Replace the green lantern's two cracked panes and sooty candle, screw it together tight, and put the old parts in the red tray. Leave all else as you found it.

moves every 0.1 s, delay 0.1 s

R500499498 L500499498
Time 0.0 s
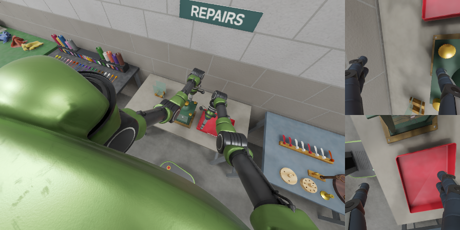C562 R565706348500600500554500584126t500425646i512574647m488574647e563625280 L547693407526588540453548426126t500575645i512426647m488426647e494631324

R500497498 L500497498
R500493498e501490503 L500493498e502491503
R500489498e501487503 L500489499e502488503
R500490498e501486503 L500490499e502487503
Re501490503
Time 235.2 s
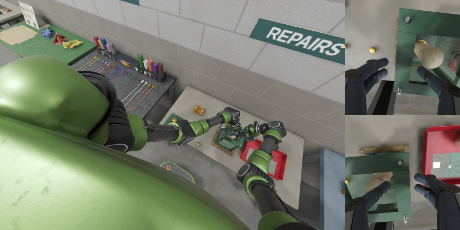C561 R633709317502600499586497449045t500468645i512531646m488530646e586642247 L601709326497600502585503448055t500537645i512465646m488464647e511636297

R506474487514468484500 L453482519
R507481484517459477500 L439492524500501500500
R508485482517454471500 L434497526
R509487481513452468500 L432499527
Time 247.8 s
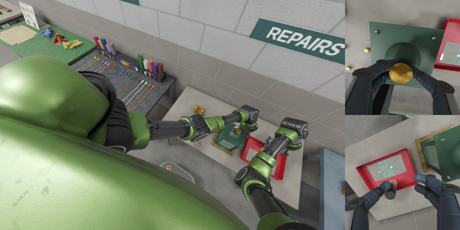C561 R657684291500600500433500574045t500468646i512531646m488531646e584644244 L618697322495600503585506448021t500519644i512481646m488481646e526622298

Rt500496500i500504500m500504500 Lt500488496i500510496m500511496
Lt500501500i500501500m500501500
Rt500497500 Lt500502500i500499500m500499500
Lt500503500i500498500m500498500
L498500499t500503500i500497500m500497500
Lt500508500i500491500m500492500
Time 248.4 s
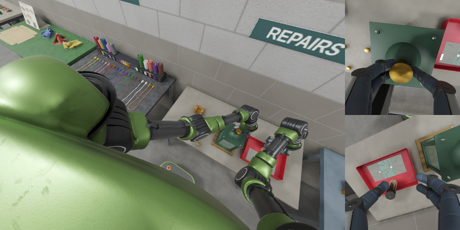C561 R657684291500600500433500574052t500465646i512534646m488534646e584644244 L618697322495600503585506448027t500523645i512479646m488478646e526622298

Lt500513501i500485500m500486500
Lt500512501
Li500492500
hold
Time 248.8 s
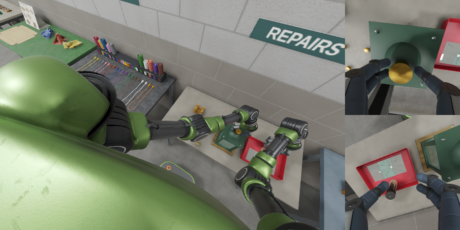C561 R657684291500600500433500574052t500465646i512534646m488534646e584644244 L618697321495600503585506448052t500535645i512466646m488466646e526622298

hold
hold
R493497502500498500500 L498490499
R484495508500494500500 L497473499
R472491515500489500500 L487461501500498500500
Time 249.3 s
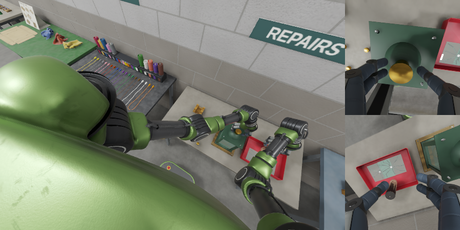C561 R656684291500600500432500574052t500465646i512534646m488534646e584644244 L618697321495600503585506448055t500537646i512464646m488464646e526622298

R462489521500484500500 L469456503500494500500
R454488525500482500500 L450461504500491501500
R450489527500483501500 L436469505500489501500
R449491528500482501500 L428478506500488501500
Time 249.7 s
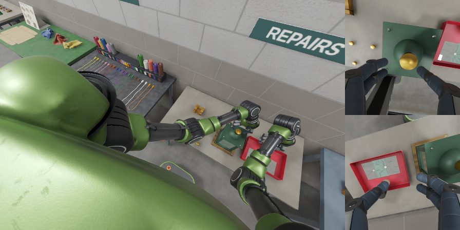C561 R647682296500600500423500564052t500465646i512534646m488534646e578646243 L611685322495600503588506452055t500537646i512464646m488464646e518630296

R449494528500479501500 L425485507500486501500
R450496529500476501500 L424491507500484501500
R450497529500475501500 L424494507500484501500
R450498529500476501500 L424497506500484501500
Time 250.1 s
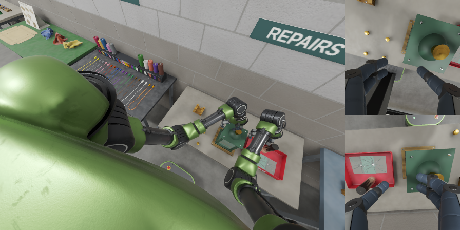C561 R633680305499600500411499546052t500465646i512534646m488534646e573648243 L591680324495600502593506464055t500537646i512464646m488464646e502643292

R449498528500477501500 L424499506500485501500
R449498528500477501500 L424503507500485501500
R449499528500478501500 L425508507500484501500
R449500529500478501500 L428516506500483501500
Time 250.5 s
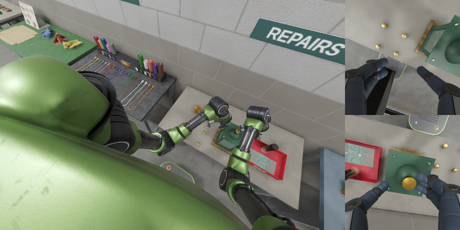C561 R618679314498600499403498523052t500465646i512534646m488534646e567649243 L568679326494600501598506480055t500537646i512464646m488464646e484651286

R449501529500478501500 L432527505500483501500
R450504528500477501500 L440539505500483501500
R451508527500476502500 L449550504500483500500
R453515526500475502500 L460559503500483500500
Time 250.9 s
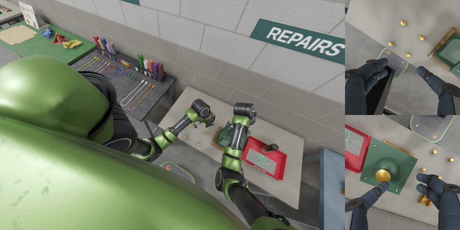C561 R603680323498600498400498500052t500465646i512534646m488534646e563649245 L548686328494600500600506497055t500537646i512464646m488464646e468655278

R455523525500474502500 L470566502501484500500
R459530523500473501500 L477570501501485501500
R464538520501473501500 L481572501501485501500
R470543517501474501500 L483572500501486500500
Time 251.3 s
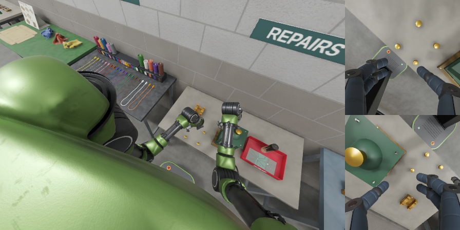C561 R589686331497600497404496473052t500465646i512534646m488534646e559649245 L537705329494600499599506515055t500537646i512464646m488464646e459655271

R476548513501475502500 L484573500501486500500
R480551510500476502500 L485569500501486500500
R484554507500477501500 L486565500500487500500
R487555506501478501500 L488554500500489500500
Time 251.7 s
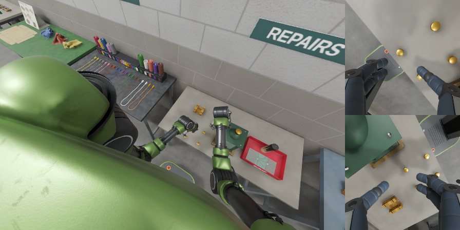C561 R581699336497600495414495448052t500465646i512534646m488534646e557650243 L533727330493600498595507529055t500537646i512464646m488464646e456655268

R488555506501478501500 L490542500500492500500
R489555506501479501500 L493527500501495500500
R488555506501479501500 L496515500501497500500
R488555505501479501500
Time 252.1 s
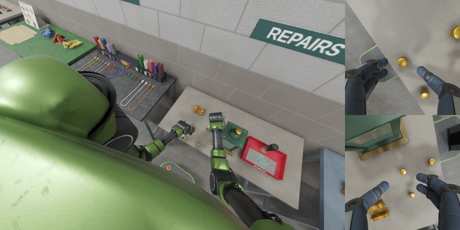C561 R577716338497600494429494430052t500465646i512534646m488534646e556650243 L529742330493600497592507539055t500537646i512464646m488464646e457655269

R488554505501479501500
R490550504501480501500
R491543504501483501500
R493534503501486501500
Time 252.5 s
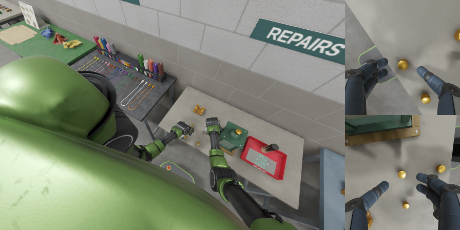C561 R574733340497600494446493416052t500465646i512534646m488534646e557649247 L529743330493600497591507540055t500537646i512464646m488464646e458655269

R494525502500490501500
R496516501500493500500
hold
hold
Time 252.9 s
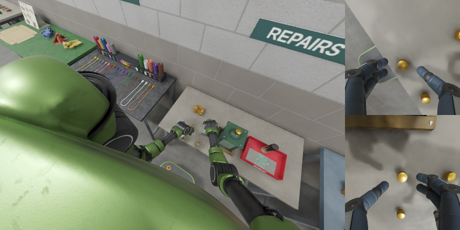C561 R572742341497600493457493410052t500465646i512534646m488534646e557647252 L529743330493600497591507540055t500537646i512464646m488464646e458655269

hold
R500500499
hold
hold
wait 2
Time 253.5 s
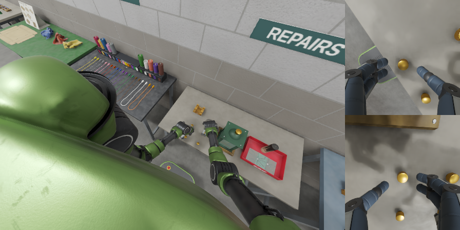C561 R572744341498600494459493409052t500465646i512534646m488534646e557646252 L529743330493600497591507540055t500537646i512464646m488464646e457655269

hold
L501499498
L502500498
hold
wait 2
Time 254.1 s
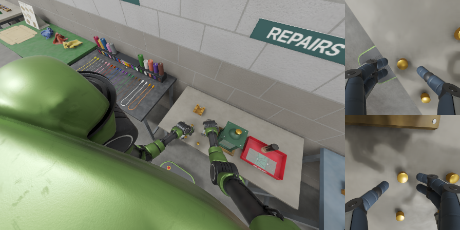C561 R572744341498600494459493409052t500465646i512534646m488534646e557646252 L529744330493600497591507540055t500537646i512464646m488464646e458655269

hold
R501506497t500509500i500492500m500492500 L500505499t500491500i500508500m500508500
R503512497500501500500t500512500i500489500m500488500 L500511498500501500500t500488500i500512500m500512500
R503517497t500512500i500489500m500488500 L500516498t500488500i500512500m500512500
R502517498t500513499i500489500m500488500 L499517499t500487500i500512500m500512500
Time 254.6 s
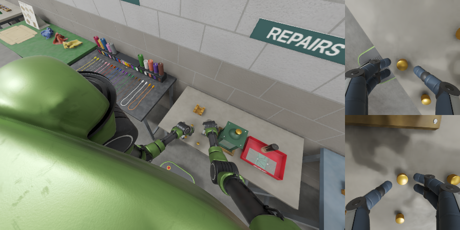C561 R572746341498600493458493409036t500473646i512527646m488526646e558646253 L530745330493600497592507539039t500528646i512472646m488472646e458655270

R501513499t500505500i500489500m500490500 L499513499t500492500i500511500m500511500
R500508498t500505500i500496500m500495500 L499509499t500496499i500503500m500503500
Rt500503500i500496500m500496500 L500504499t500497500i500502500m500502500
Rt500503499i500499500 Lt500497499i500501499m500501499
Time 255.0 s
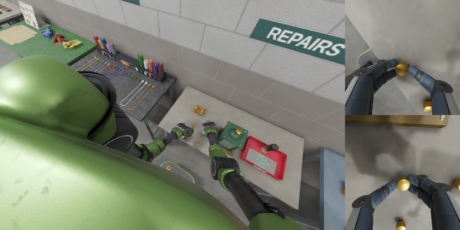C561 R572750340497600493458493410019t500481646i512518646m488517647e558644257 L529750330493600497592507539020t500519645i512482646m488481647e459655271

Rt500506497i500496498m500495498 L500500499t500492498i500506499m500506499
Rt500508497i500494498m500493497 Lt500499500i500501500m500501500
R500500499t500508497 Lt500495498i500504499m500504499
Rm500493498 Lt500491496i500507497m500508497
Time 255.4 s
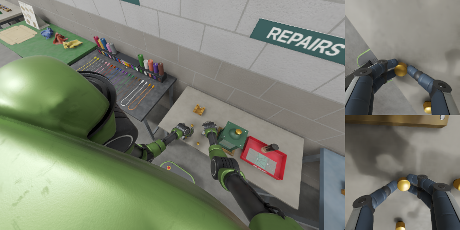C561 R572750340497600493458493410016t500483645i512516646m488516646e558644257 L529750330493600497592507539017t500517645i512483646m488482647e460656271

Rt500508498 Lt500488495i500509497m500509497
Rt500508497i500494498 Lm500510497
Rt500509497m500492497
hold
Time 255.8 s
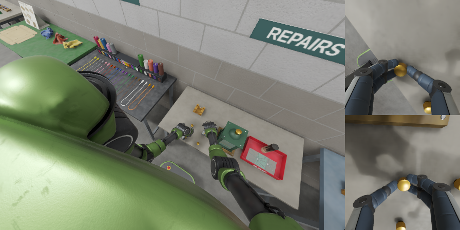C561 R572750340497600493458493410015t500484645i512516646m488516646e558644257 L529750330493600497592507539014t500515644i512484646m488483646e460656271

hold
R500498499i500493498 L500498499
R500492499 L500492499
R501483499t500509497m500491497 L501483499
R503469498501502500500 L504469498500501500500
R507456497501504500500t500510497 L507456497500503500500
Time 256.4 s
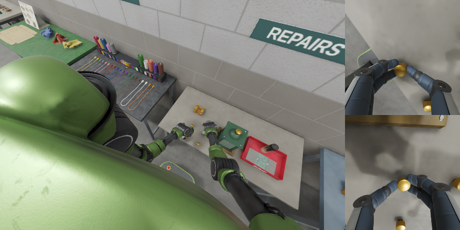C561 R572749340497600493458493410015t500484645i512516646m488516646e558645255 L529748330493600497592507539014t500515644i512484646m488483646e459655270

R511443496500506500500t500510496i500493497 L511443496500504500500
R513433495500507501500m500490497 L513434496500505500500
R515427495500507500500 L515427496500505500500
R516424495500507500500 L516425496500506500500
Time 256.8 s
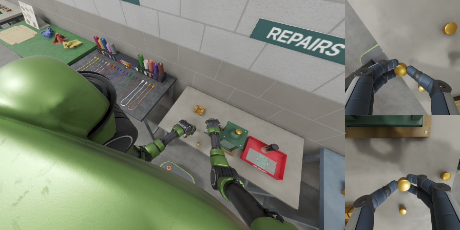C561 R575734340497600494453494412015t500484645i512516646m488516646e558649247 L532734329494600498593507536014t500515644i512484646m488483646e457655269

R518424495500508500500 L517424495500506500500
R520424494499509500500 L520425495500506500500
R525427493499509500500 L525427494500506500500
R531430492499509500500 L532430493500507500500
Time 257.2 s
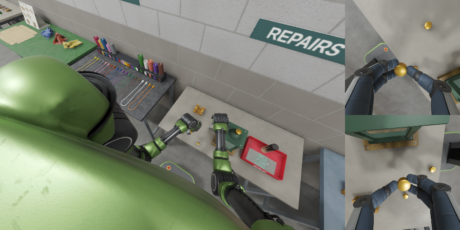C561 R580711339496600495446494416015t500484644i512516645m488516646e558651242 L537711328494600498595506530014t500515644i512484646m488483646e457655269

R542437490500510500500 L541437490500507500500
R551445489500510500500 L551445489499507501500
R560457486500510500500 L560457487499507501500t500491497m500510496
R567469485499509500500 L567468486500507500500
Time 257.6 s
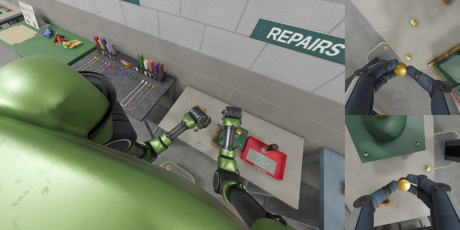C561 R592691337496600495438494422015t500484644i512516645m488516646e561650243 L549691326494600499597506523014t500515644i512484646m488483646e466655275

R572481483499508500500 L572480484500506500500
R574489483500508500500 L574489483500506500500
R575497482500508500500 L575496483500506500500
R573503483500508500500 L573503484500506499500
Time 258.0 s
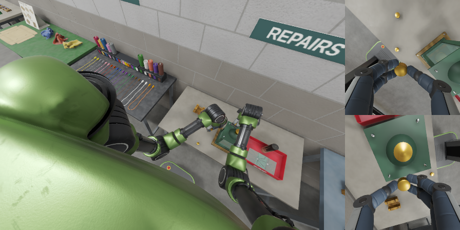C561 R612684332495600495431493428015t500484644i512516645m488516646e568648246 L569684322493600499598508517014t500515645i512485646m488483646e482652282

R565517485500508499500 L565516485500506499500
R553528488500508499500 L553528488500505499500
R537533491500506499500 L538533491500505499500
R524529494500505499500 L524530494
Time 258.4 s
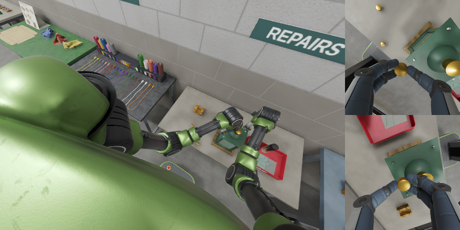C561 R633687328494600495425492434015t500484644i512516645m488516646e575645248 L590687318492600500599508510014t500515645i512485646m488483646e497646286

R513519496 L512520497
hold
hold
hold
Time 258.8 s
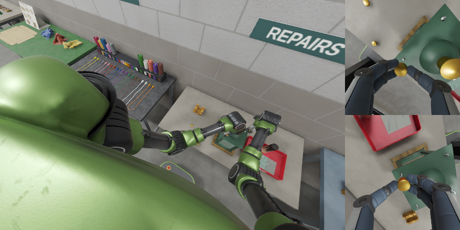C561 R639695327494600495423493437015t500484644i512516645m488516646e578645248 L596695317492600500599508508014t500516645i512485646m488483646e501644286

Rm500489496
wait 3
R498499500
L497499500
hold
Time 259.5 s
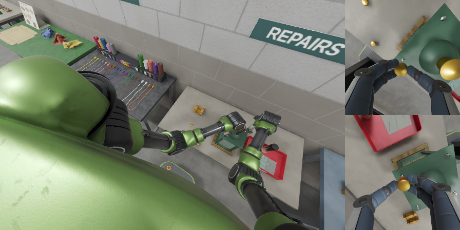C561 R639695327495600496422493437015t500484644i512516645m488516646e578645248 L597695317493600500599507508014t500516645i512485646m488483646e501644286

R498498500
hold
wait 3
R499501500 L499502500
R499504500 L500504500
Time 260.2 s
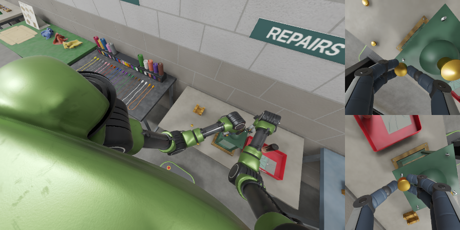C561 R639695327495600496422493437015t500484644i512516645m488516646e578645248 L596695317493600500599507508014t500516645i512485646m488483646e501644286

R499506500 L500506500
R499506500 L500506500
R499506500 L500506500
R499506500 L499507499
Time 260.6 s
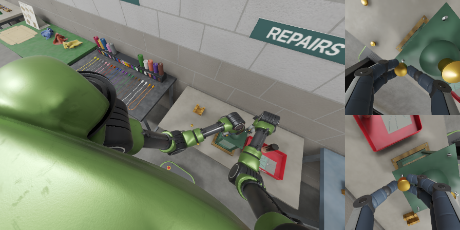C561 R639697327495600495422493437015t500484644i512516645m488516646e578644248 L597697317493600500599507508014t500516645i512485646m488483646e501644286

R498506500 L499507499
R498506499 L498507499
R498506499 L498506500
R499506499 L498506500
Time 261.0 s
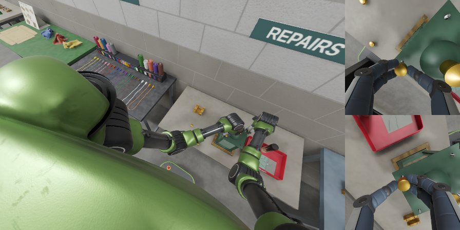C561 R639699327495600495422493437015t500484644i512516645m488516646e578645248 L597699317493600500599507508014t500516645i512485646m488483646e501644286

R499506500 L499507500
R499507500 L499507500
R498507500t500509497i500493498m500488495 L499507500
R498506500 L499506499
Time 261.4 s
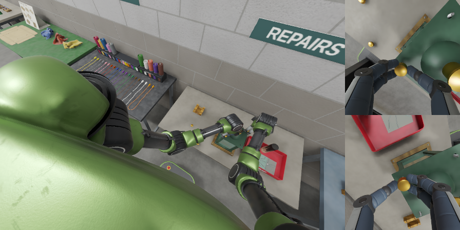C561 R640701327495600495422493437015t500484644i512516645m488516646e578645248 L597701317493600500599507508014t500516645i512485646m488483646e501644286

R498506500 L498507499
R499506499 L498506499
L498505499
R499502499
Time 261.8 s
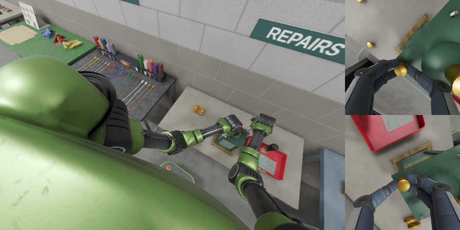C561 R639704327495600496422493437015t500484645i512516646m488515646e578645248 L597704317493600500599507508014t500515645i512485646m488483646e501644286

L499501499
hold
hold
R500500498500513500500t500512495i500492497m500487494 L498501499500513500500t500488495i500510496m500511496
R500500497500527500500t500513495i500491497 L497501498500527500500
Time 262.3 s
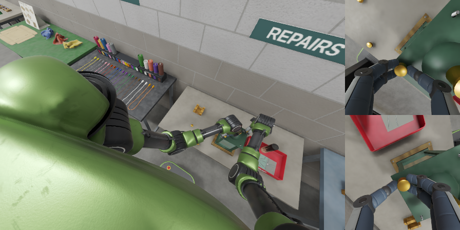C561 R640704327495600496422493437015t500484645i512516646m488515646e578645248 L597704317493600500599507508014t500515645i512485646m488484646e502644287

R500500497500547500500 L497501498500547500500t500487495
R500500497500562500500 L497501498500562500500m500511496
R500500497500572500500 L496501498500572500500
R500500497500578499500 L496501498499578500500
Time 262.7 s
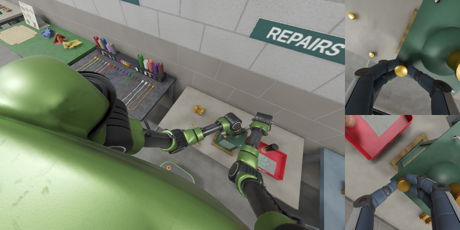C561 R639704327492600498405492470014t500484645i512515645m488515645e578643250 L597704317493600503595508471014t500516644i512485645m488484645e503643288

R499500497499580499500 L496501498499580500500
R499500497499580499500 L496501499499581500500
R499500498499580499500 L496501499499581500500
R499500498498580500500 L496501500498581501500
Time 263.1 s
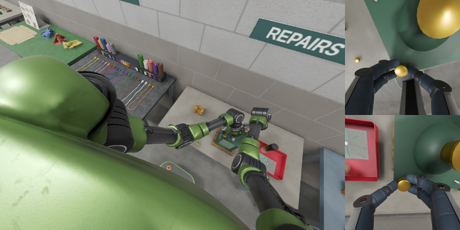C561 R639704327493600505413491548014t500484644i512515645m488516645e582637260 L596704317497600508545509411014t500516645i512486645m488484645e511637294

R499500498498581500500 L496501500499580501500
R499500498498581501500 L496501501499580502500
R499499499499580501500 L497501501499580502500
R499499499499580501500 L497500502499581502500
